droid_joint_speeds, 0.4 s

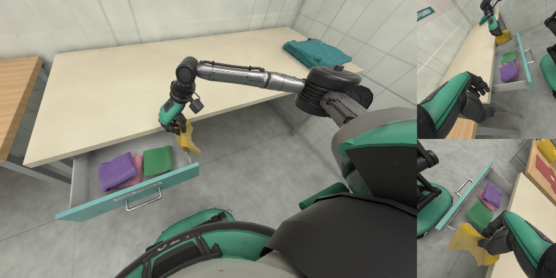R joints 79 42 -80 103 87 -70 -30, 452 -73 849, -1 -25 -97, 3 97 -25, 3, tips 20 33 126, 22 53 126, 7 50 125, -13 47 121, -27 49 109. L joints 50 96 -48 85 138 -74 -80, 418 479 951, 3 -10 -99, -46 88 -10, 35, tips 15 -22 124, 21 -72 125, 4 -72 125, -12 -72 122, -28 -75 109. Torso joints 227. Base. Head -23 49. Camera 132 -30 1265, 49 -26 -83, -39 -92 6

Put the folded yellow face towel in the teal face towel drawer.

[0.02, -0.42, -0.14, -0.23, -0.19, 0.00, 0.22, 1.00, 0.000, 0.000, 0.000, 0.000, 0.000, 0.000, 0.000, 0.000, 0.000, 0.000, 0.000, 0.000, 0.000, 0.000, 0.000, 0.00, 0.00, 0.00, 0.00, 0.00, 0.00, 0.00, 0.63, 0.000, 0.000, 0.000, 0.000, 0.000, 0.000, 0.000, 0.000, 0.000, 0.000, 0.000, 0.000, 0.000, 0.000, 0.000, 0.001, 0.000, 0.000, 0.000, 0.00, 0.00]
